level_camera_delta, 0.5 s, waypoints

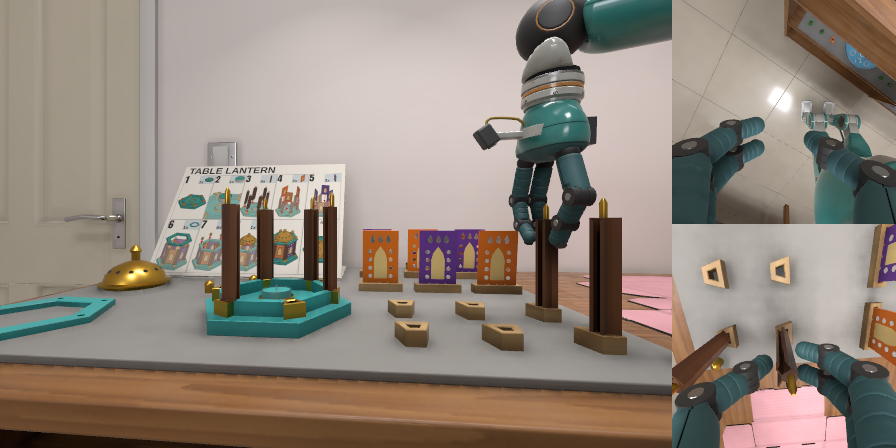R 252 10 350, 1 100 5, 10 -5 99, 20, tips 0 -19 144, 12 18 146, -12 19 146. L -389 -112 -17, 0 100 0, 91 0 42, 35, tips 0 27 145, 12 -25 146, -12 -25 146. Base. Head -25 0. Camera 123, 0 0 100, 100 0 0

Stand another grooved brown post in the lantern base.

R500500500500500500491t500503500i500495501m500495501 L500500500500500500501t500501500i500499500m500499500 B500500500
